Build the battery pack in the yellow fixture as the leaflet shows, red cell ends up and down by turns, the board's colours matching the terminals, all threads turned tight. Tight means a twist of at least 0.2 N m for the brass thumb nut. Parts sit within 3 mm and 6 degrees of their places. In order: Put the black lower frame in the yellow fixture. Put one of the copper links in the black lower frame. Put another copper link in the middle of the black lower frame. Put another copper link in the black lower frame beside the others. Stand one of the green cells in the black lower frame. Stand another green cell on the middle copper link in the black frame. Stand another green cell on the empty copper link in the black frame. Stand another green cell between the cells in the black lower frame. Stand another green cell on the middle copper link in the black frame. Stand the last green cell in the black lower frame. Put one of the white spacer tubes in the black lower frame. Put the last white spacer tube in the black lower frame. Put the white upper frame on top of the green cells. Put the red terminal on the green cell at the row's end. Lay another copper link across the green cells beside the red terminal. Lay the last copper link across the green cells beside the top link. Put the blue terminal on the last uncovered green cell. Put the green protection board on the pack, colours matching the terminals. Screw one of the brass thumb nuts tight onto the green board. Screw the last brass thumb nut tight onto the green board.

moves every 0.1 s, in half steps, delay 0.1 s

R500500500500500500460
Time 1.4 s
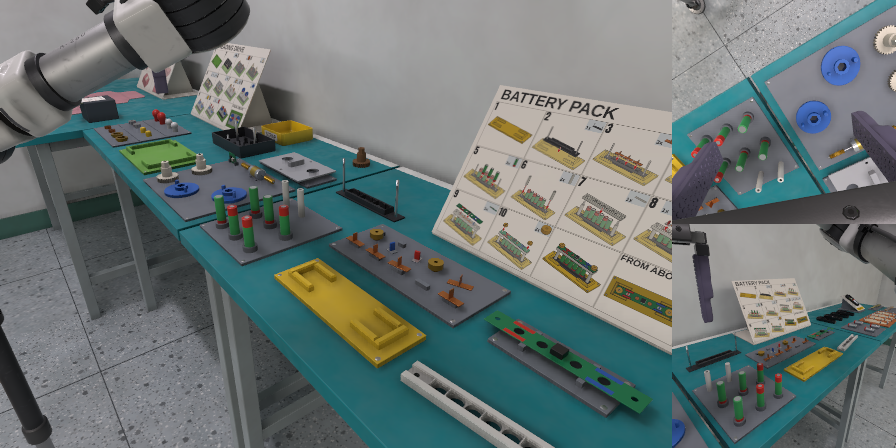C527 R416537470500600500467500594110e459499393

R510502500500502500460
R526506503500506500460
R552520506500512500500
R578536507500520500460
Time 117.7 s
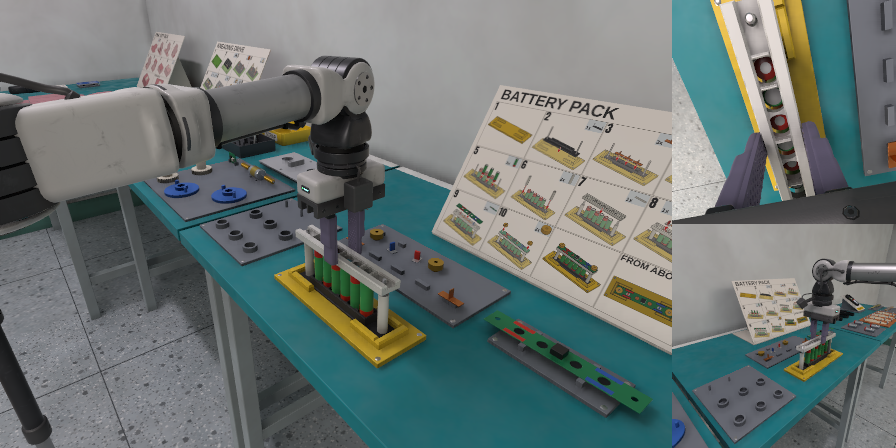C527 R500583386501600500581500559032e436524321

R500510500
R500510500
R500510500
R500510500
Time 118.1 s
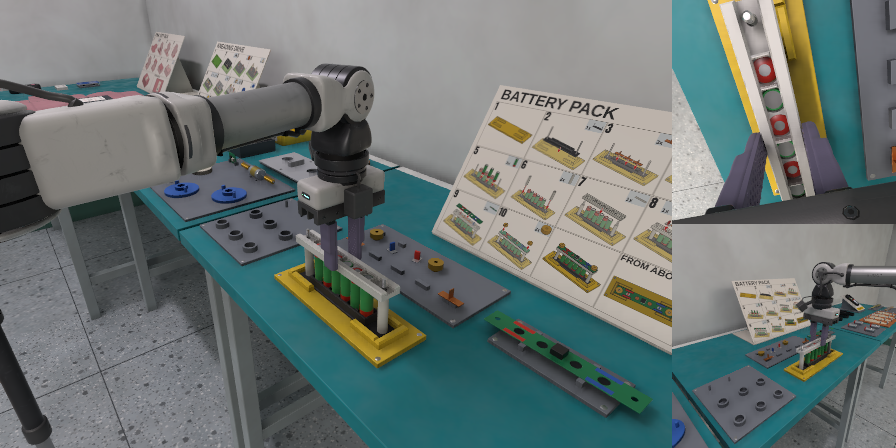C527 R500585386501600500581500559032e436525321

hold
R500500500
hold
hold
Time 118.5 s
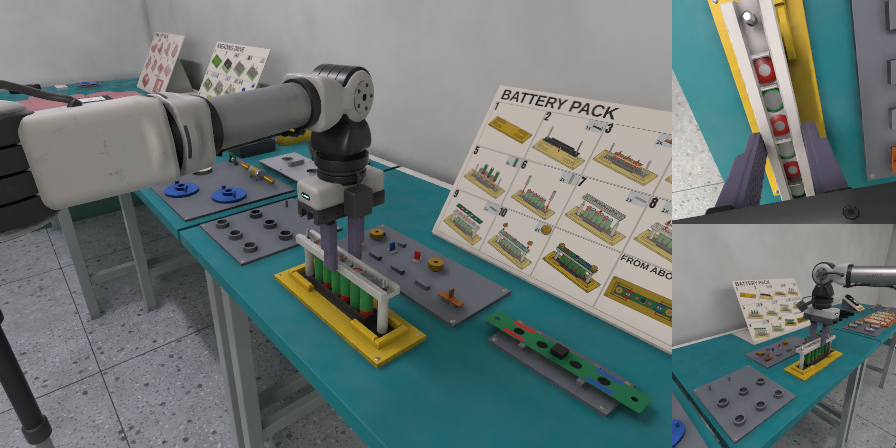C527 R500585386501600500581500559032e436525321

hold
hold
hold
R500500500500500500512
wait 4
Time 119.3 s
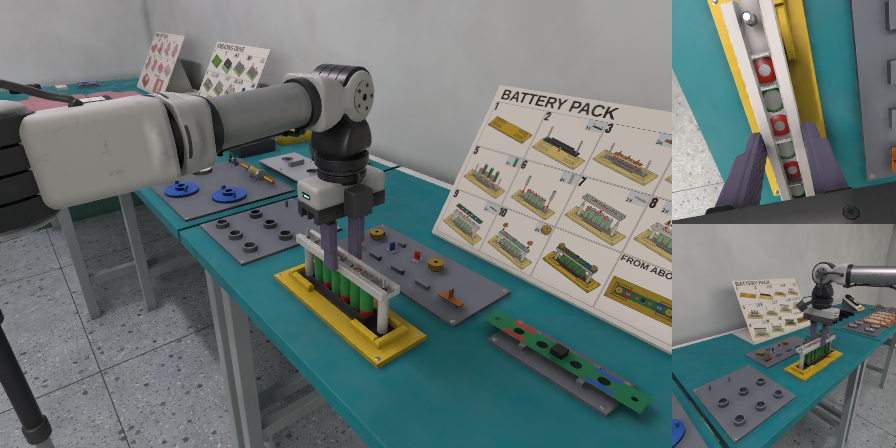C527 R500585386501600500581500559032e436525321

hold
hold
hold
R500482500
R503464505498500500474
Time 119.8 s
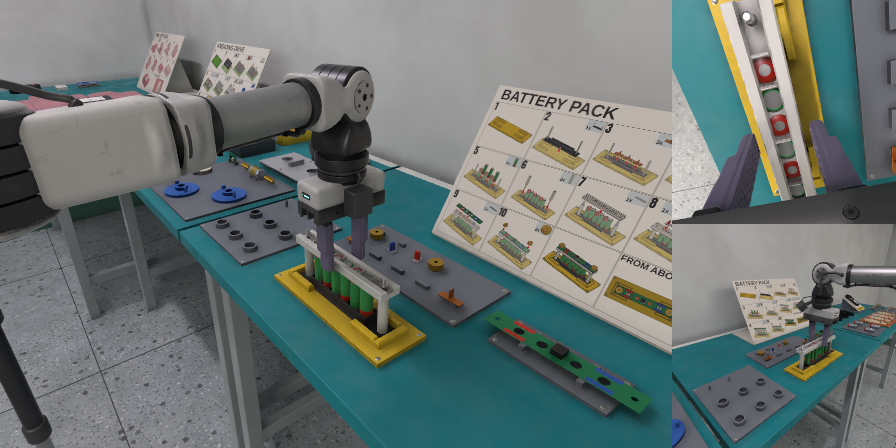C527 R499584386500600500581500559044e436525321

R523454521498496500500
R545458539500492500500
R566490560502484500500
R578522570500476500500
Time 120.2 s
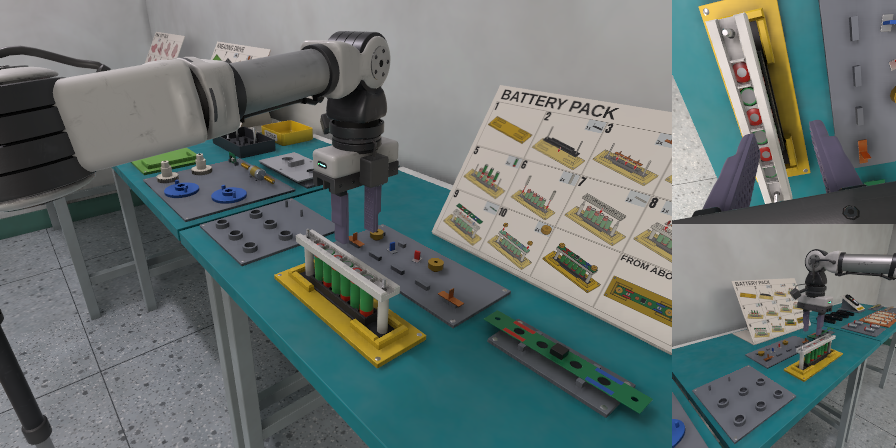C527 R506576392500600500578500562040e441521326

R584538573500472500500
R582538573500470500500
R571536565500474498500
R560532556500480498500
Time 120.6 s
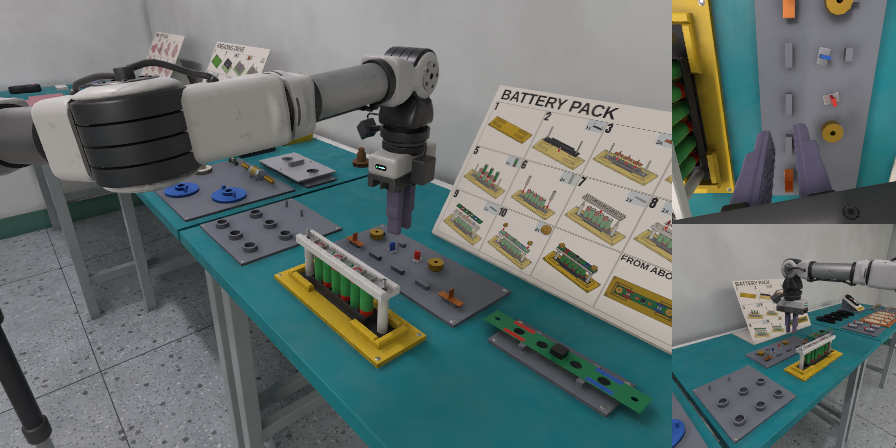C527 R524583407499600500564501577018e455525345

R547528542500488498500
R533524529500492498500
R518518514
R506512503
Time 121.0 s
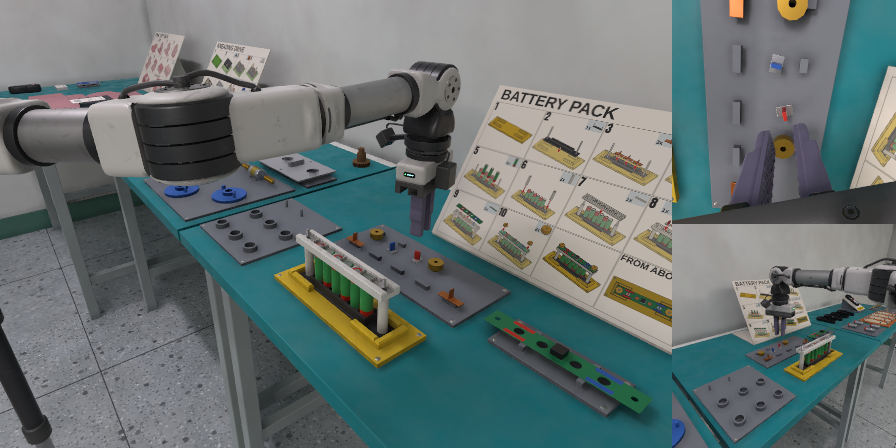C527 R533589416500600500557500582018e462529359

hold
R500502500
hold
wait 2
R496516499500504500500
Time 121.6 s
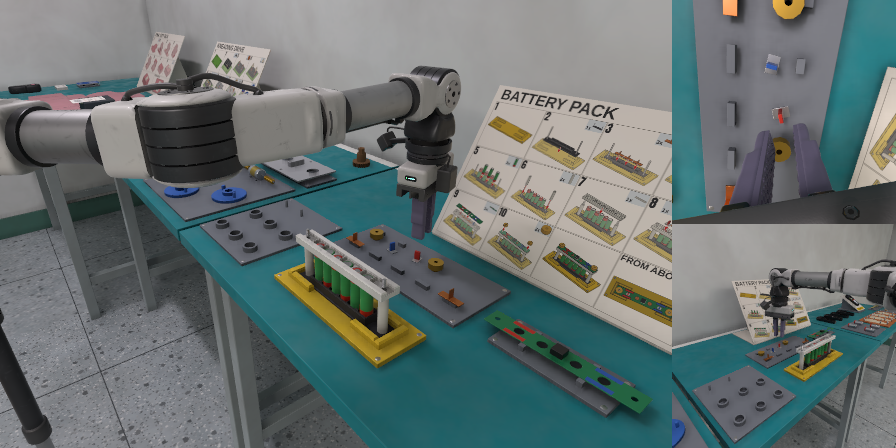C527 R533590416500600500557500582018e462530359

R494532499500506500500
R496540499
R498538500502502500500
R500526500
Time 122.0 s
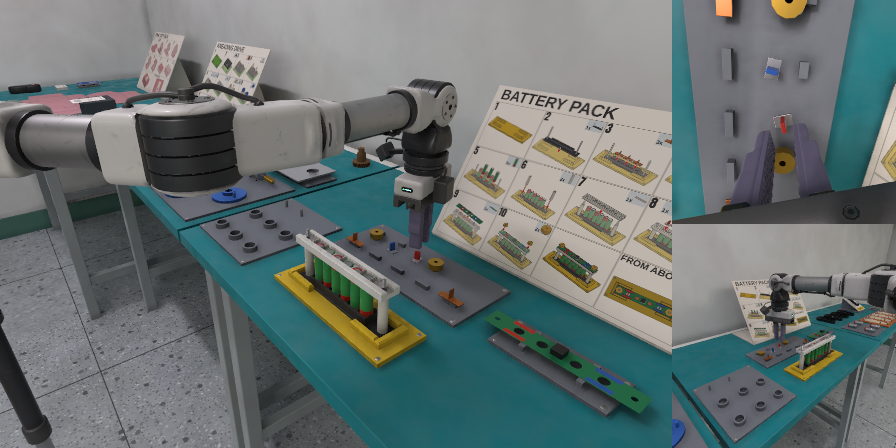C527 R532595415500600500559500581018e462532359

R500514500
hold
R500502500
R500500500500500500482
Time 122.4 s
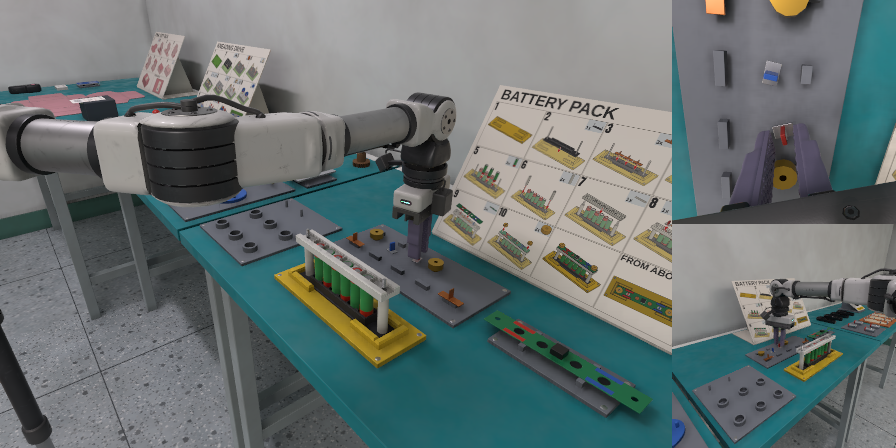C527 R532599416500600500559500581018e462534358

hold
R500500500
hold
hold
hold
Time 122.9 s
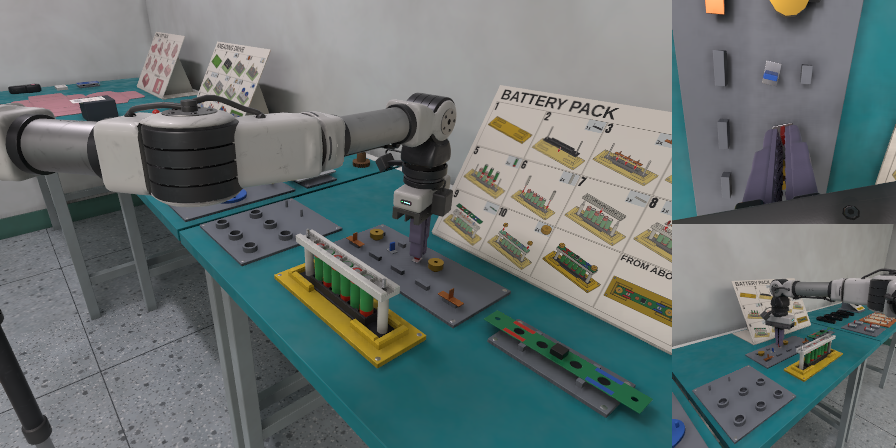C527 R532599416500600500559500581004e462535358

hold
hold
R496480499
R489458496498496500500
R463448483498476500500
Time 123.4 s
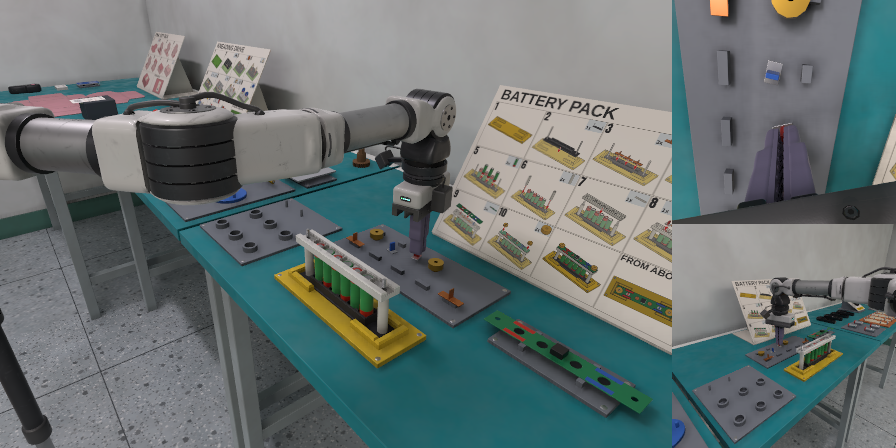C527 R531596415500600500559500581003e462534358

R438450472500452500500
R429458466500438502500
R431464466500432502500
R434470471500430502500
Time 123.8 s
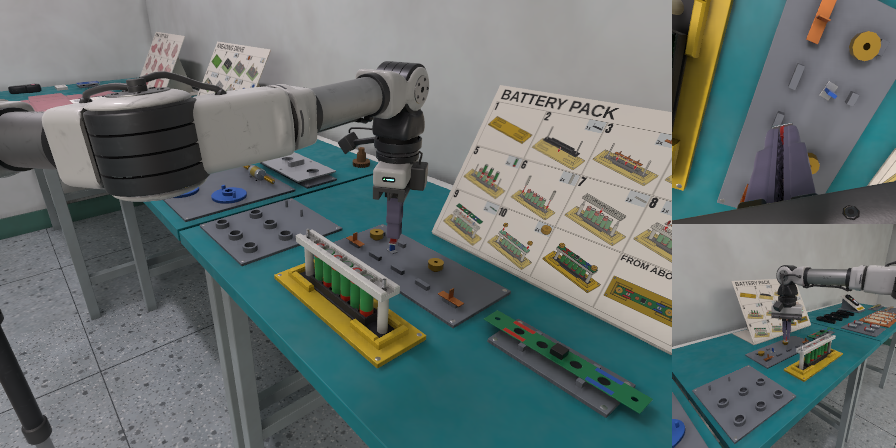C527 R519586410501600500526500596003e456528347

R436472471500430502500
R436470471500430502500
R435470469500430502500
R435468469500436502500
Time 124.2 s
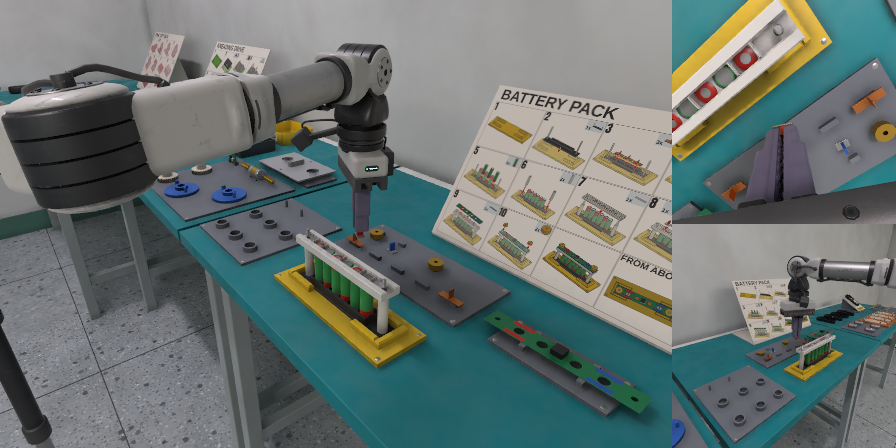C527 R505580403500600500474500597003e448525335

R436472471498446500500
R448492476498464500500
R465512483500480502500
R483518493
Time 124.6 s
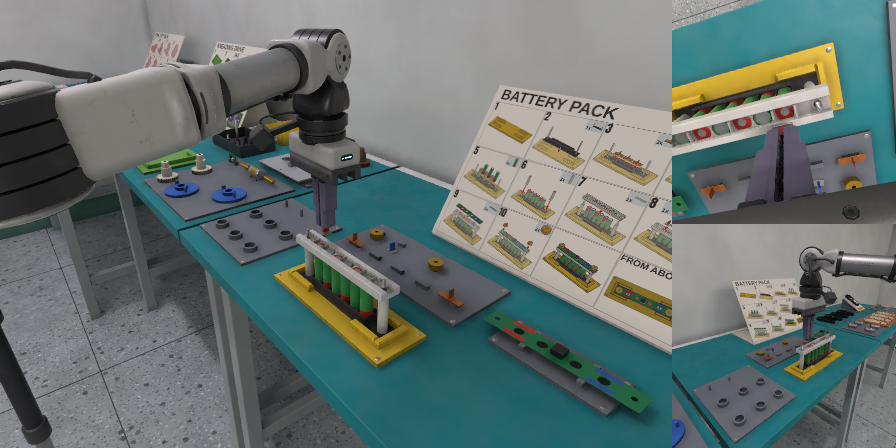C527 R493576398501600499443501582003e440523325

R494512499
R500506500500500500500
hold
hold
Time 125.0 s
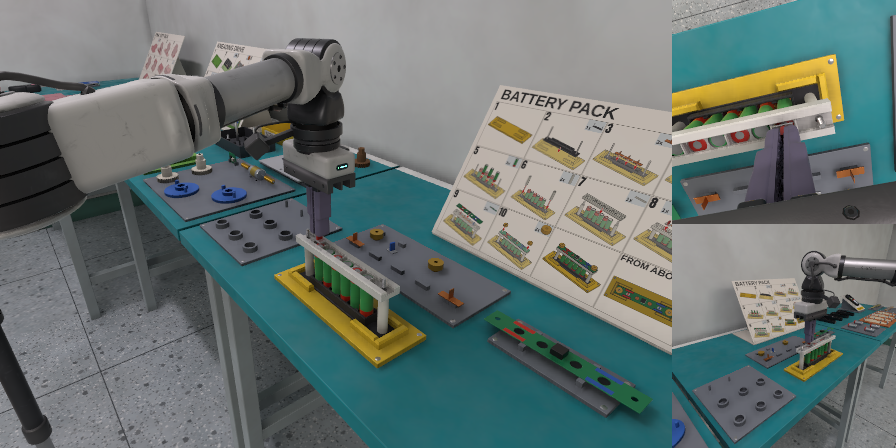C527 R491578397500600500441500581003e439525324

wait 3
R502504500
R502506500
R502508502
R500508500
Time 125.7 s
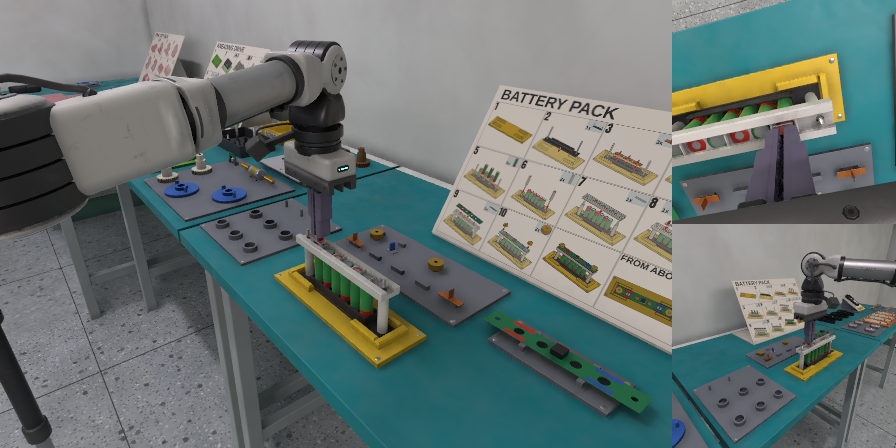C527 R491579397500600500441500581003e439525324

R500510500
R500510500
R500510500
R500508500
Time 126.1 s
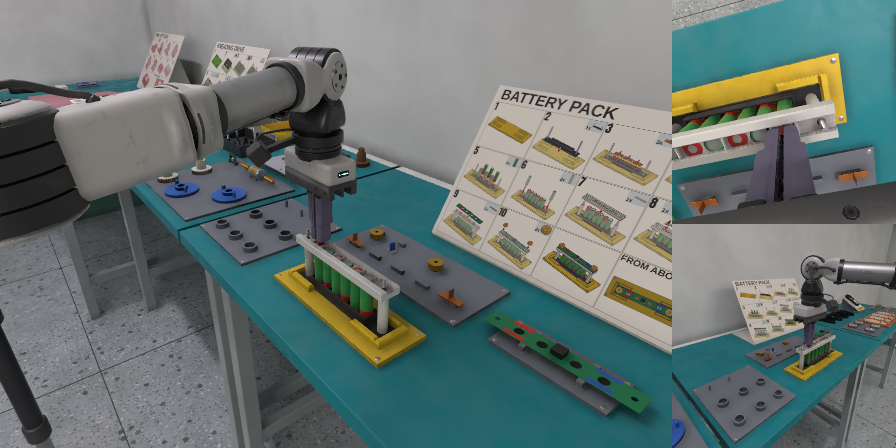C527 R492581397500600500441500581003e439526324

R500500500
hold
hold
hold
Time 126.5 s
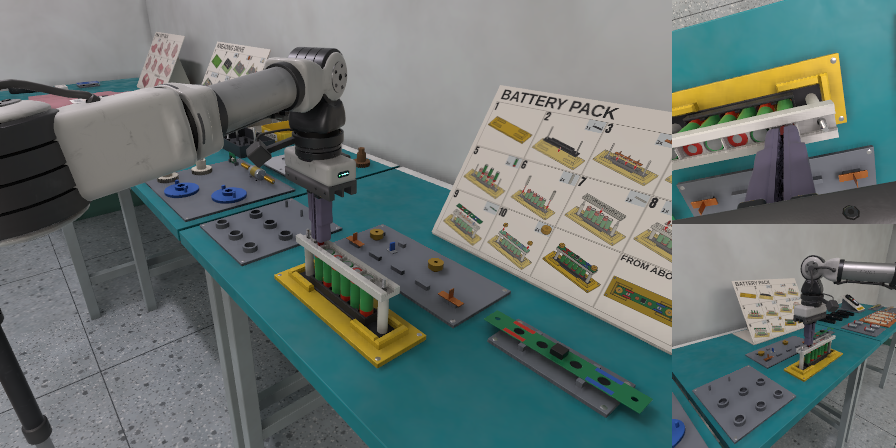C527 R492581397500600500441500581003e439526324

hold
hold
R500500500500500500510
R500500500500500500509
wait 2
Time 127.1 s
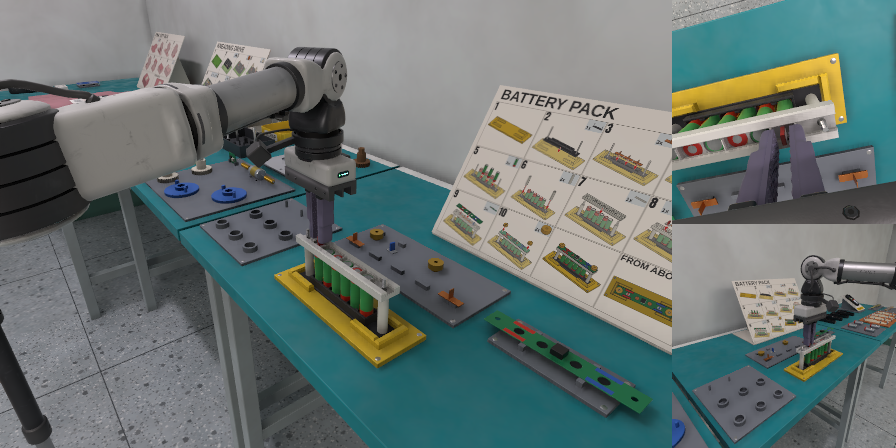C527 R491581397500600500441500581013e439526324

hold
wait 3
R503482505500502500504
R504468511500508500500
R508476520500528500500
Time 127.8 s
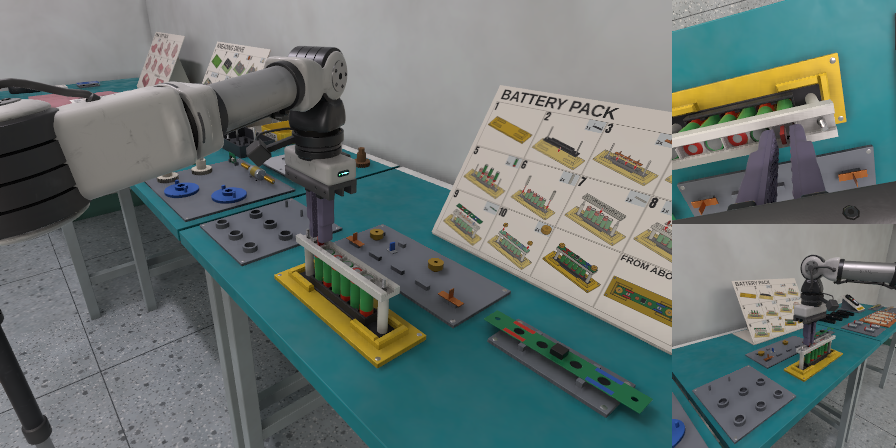C527 R492579398500600500441500581012e439525324

R513494529500548500500
R512504531500562500500
R513508527500568500500
R512508525502568500500
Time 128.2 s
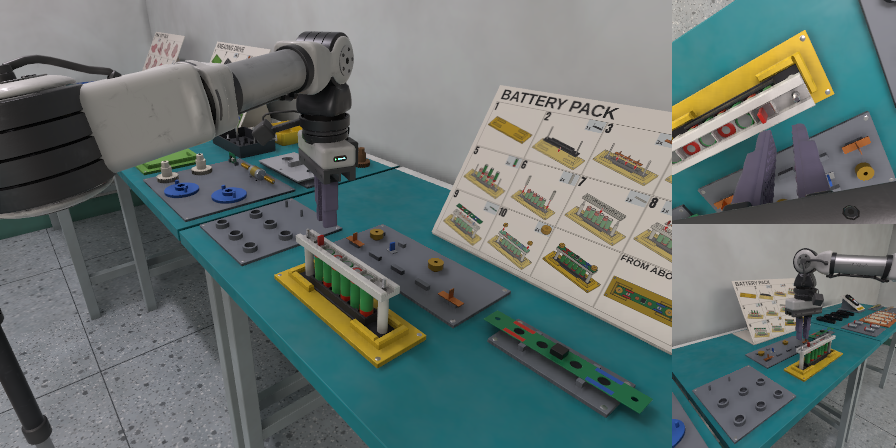C527 R494577403500600499470500595016e443522329

R510508524502568500500
R510508522500568500500
R510508522500570500500
R510506520500570500500
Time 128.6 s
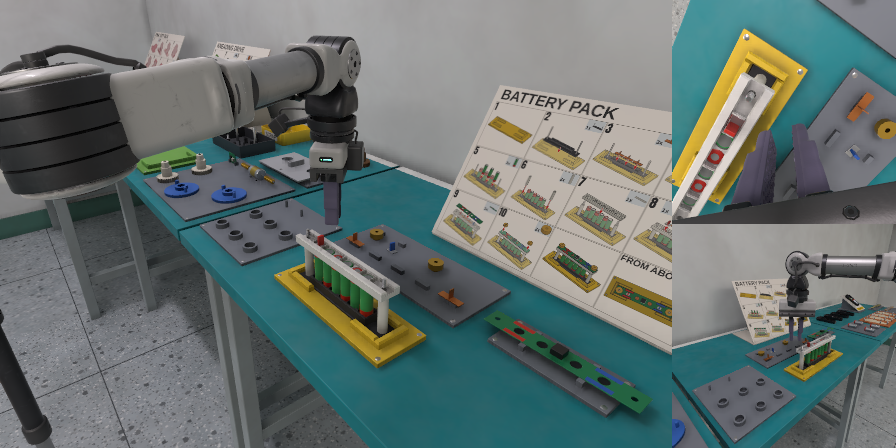C527 R496579408499600500521500598016e446521333

R508506520500568500500
R508506520500568500500
R508506520500570500500
R509506518500570500500
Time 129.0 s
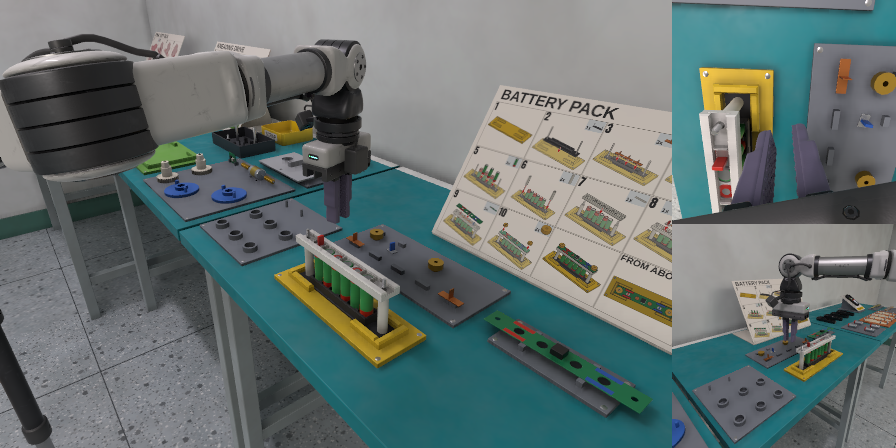C527 R498580413499600500567501574016e449519337

R509506518500568500500
R508506520500568500500
R508506520500570498500
R508508520500570500500
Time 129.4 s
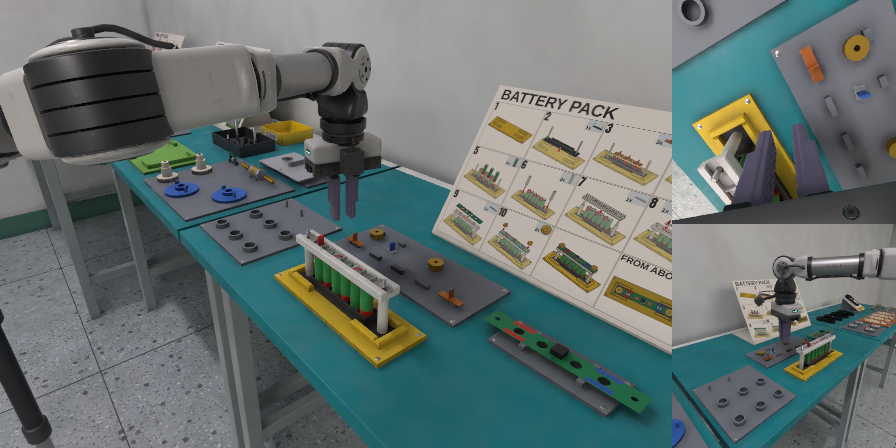C527 R500581417499600500595501531016e451517341

R510508520500568500500
R510506522500568500500
R510506522500568500500
R510508522500570500500
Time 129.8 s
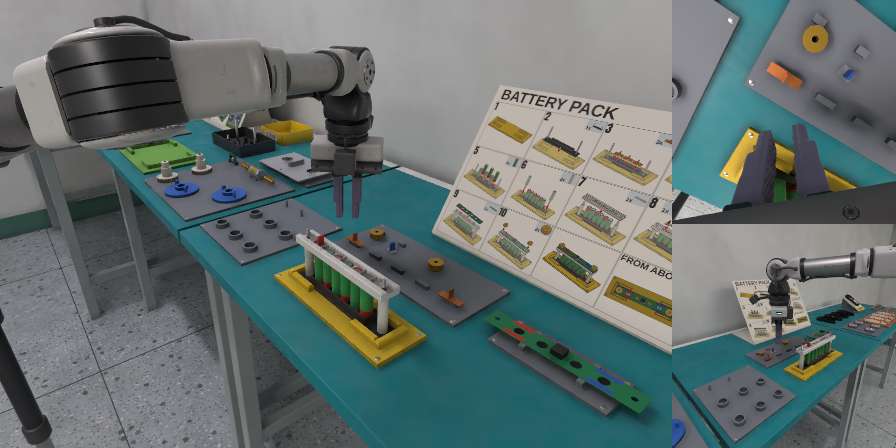C527 R502583421499600500598501479016e453516346

R512508525500568500500
R511508527500562500500
R512510525500554500500
R508512520500540498500e511508518
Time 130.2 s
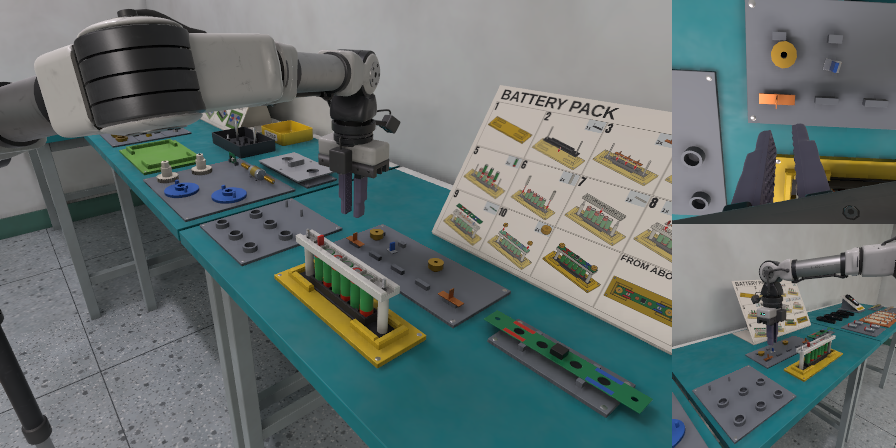C527 R505585427499600500576500435016e456514351

R507514516500528498500
R502512509500514500500
R502508502
R500504500
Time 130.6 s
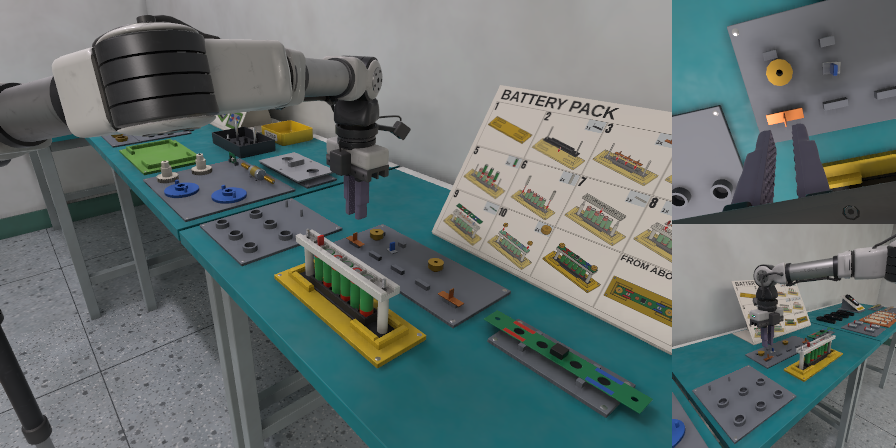C527 R506587430500600500559500419016e458516354

hold
hold
hold
R498516498
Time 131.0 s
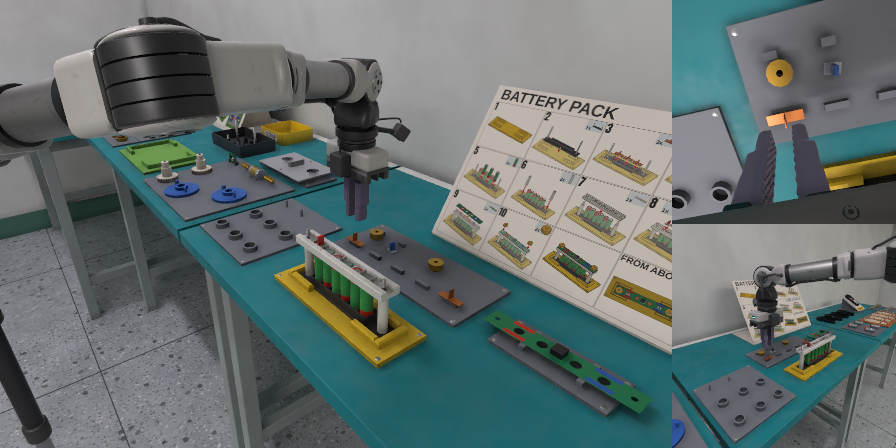C527 R506588430500600500559500419016e458516355

R495532495
R495542495
R498542500
R500530500
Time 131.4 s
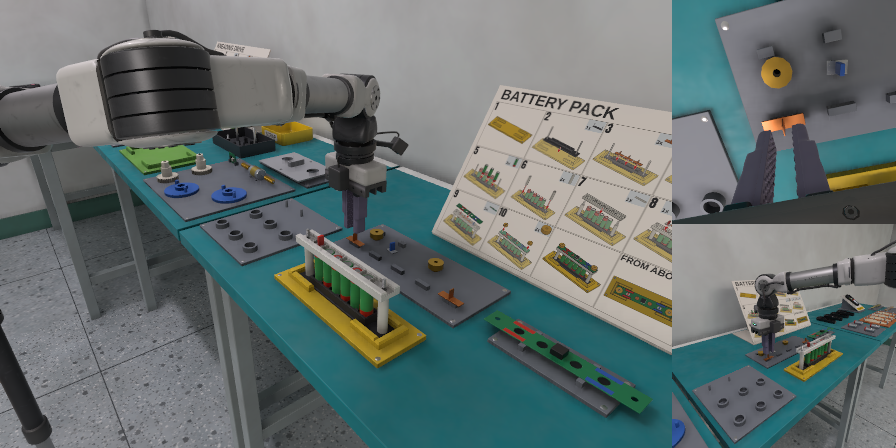C527 R505595429500600500559500419016e458519354

R500514500
hold
hold
R500500500500500500484
hold
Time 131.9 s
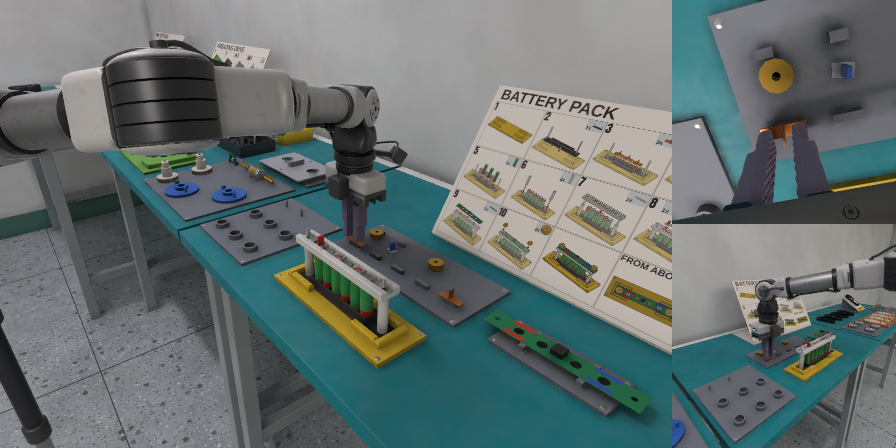C527 R505598429500600500559500420016e459521354

hold
hold
hold
hold
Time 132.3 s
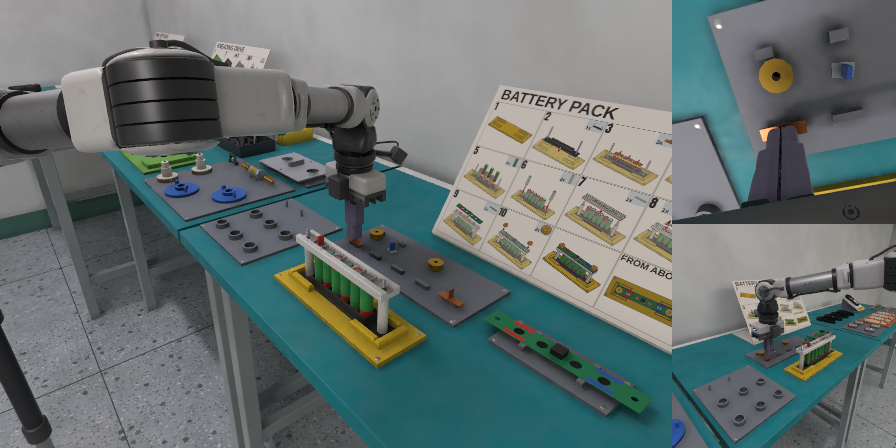C527 R505598429500600500559500420000e459521354

R499484496
R498468487
R491456462
R484452436
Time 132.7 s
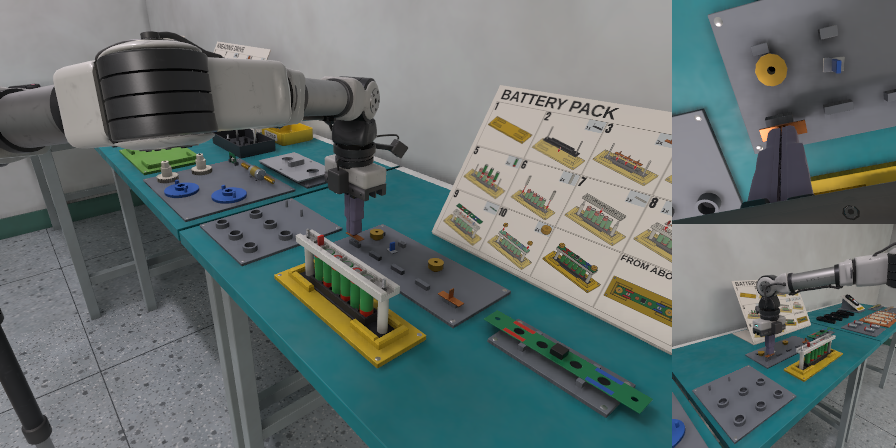C527 R505593427500600500559500420000e458519353

R480448415
R479442408
R477442406498502502500
R477446410
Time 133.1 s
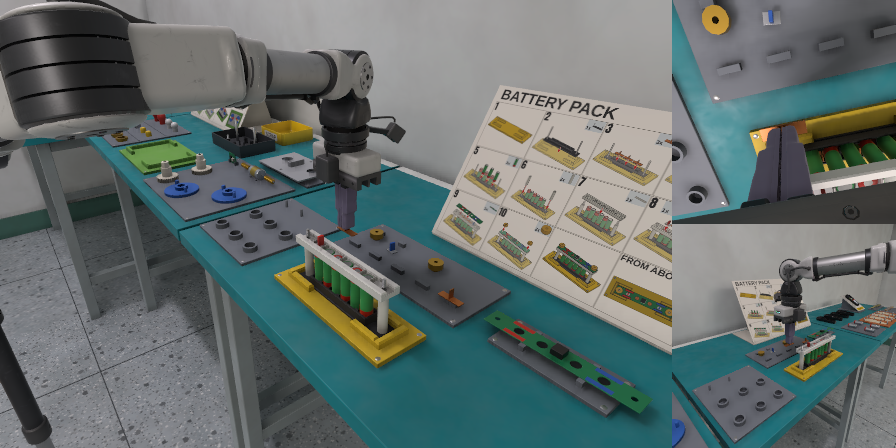C527 R501581409500600500559500419000e448512339

R481458419
R483474430
R490502455
R496526479
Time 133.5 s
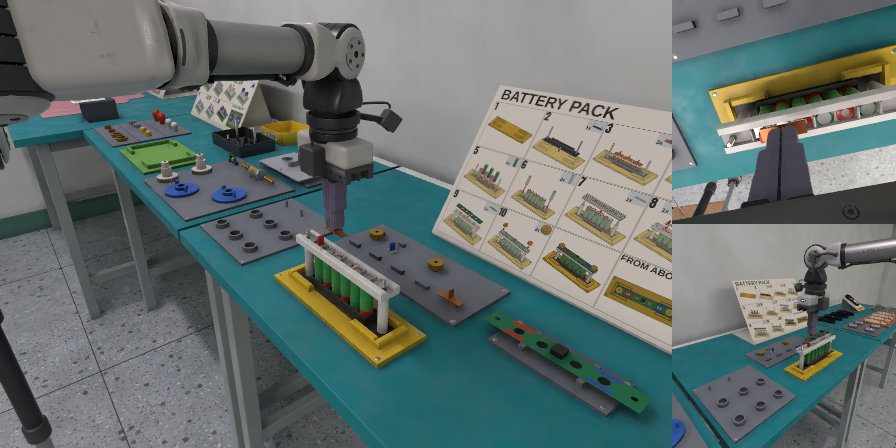C527 R497574392500600500558500419000e436507327

R499528494
R500516498
hold
hold
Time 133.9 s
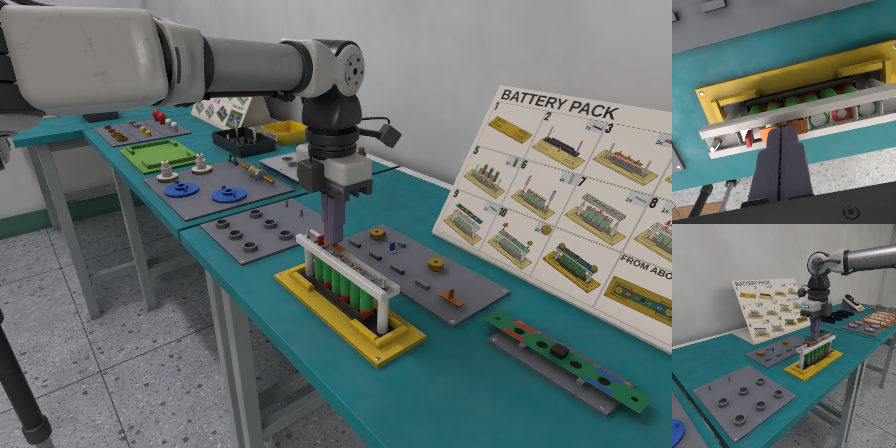C527 R496578391500600499559500419000e435509325

hold
R500500500
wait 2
R500502500
R498506498
R498508498
R498508498
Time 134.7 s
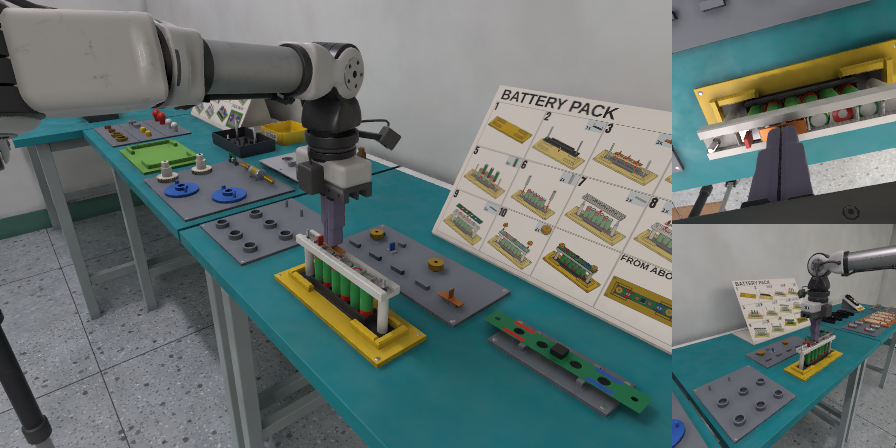C527 R496579390500600499559500419000e435509325

R500508500
R500510500
R500510500
R500508500
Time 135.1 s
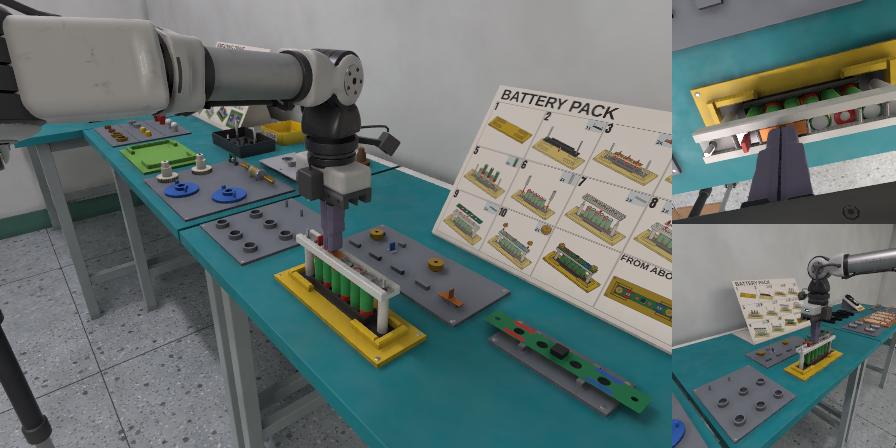C527 R496581390499600499559500419000e435510325

R500506500
hold
R500500500
hold
hold
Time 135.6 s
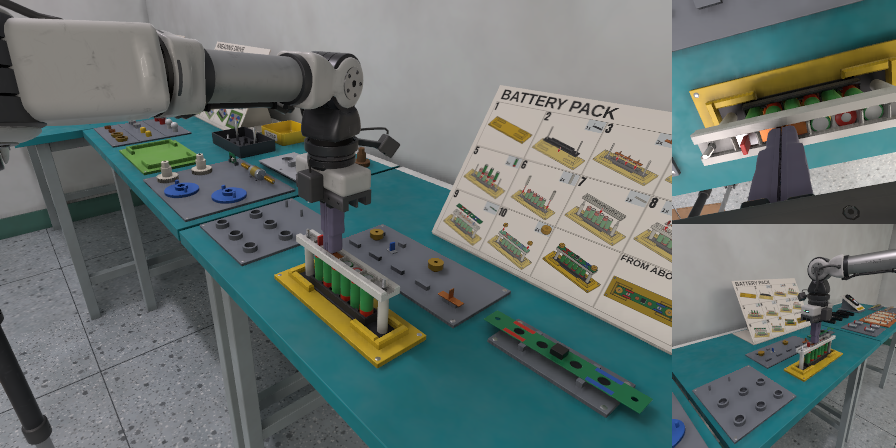C527 R496581390500600499559500419000e435510325

hold
hold
hold
R500500500500500500510
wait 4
